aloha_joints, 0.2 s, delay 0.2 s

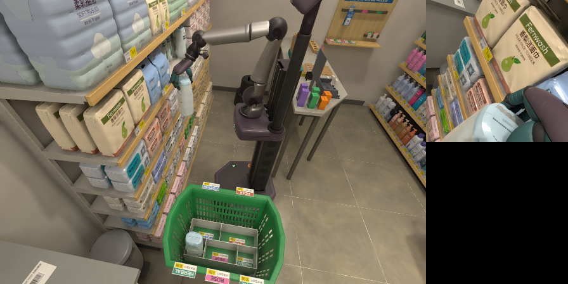R joints 9 -8 1 108 27 54 -50, 442 35 1178, -1 -1 -100, 85 52 -1, 49, tips 16 12 125, 21 76 125, 4 77 126, -12 71 122, -28 103 103. Torso joints 683. Base. Camera 303 1001 1702, -2 -72 -69, -100 0 2
[0.150, -0.138, 0.025, 1.876, 0.478, 0.940, -0.867, 0.51, 0.016, 0.012, 0.125, 0.021, 0.076, 0.125, 0.004, 0.077, 0.126, -0.012, 0.071, 0.122, -0.028, 0.103, 0.103, 0.683, 0.000, 0.000, 0.000]

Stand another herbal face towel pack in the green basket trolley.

[0.001, -0.098, 0.232, 1.912, 0.407, 0.780, -0.657, 0.36, 0.016, 0.017, 0.124, 0.021, 0.074, 0.125, 0.004, 0.075, 0.125, -0.012, 0.070, 0.121, -0.029, 0.103, 0.103, 0.683, 0.000, 0.000, 0.000]
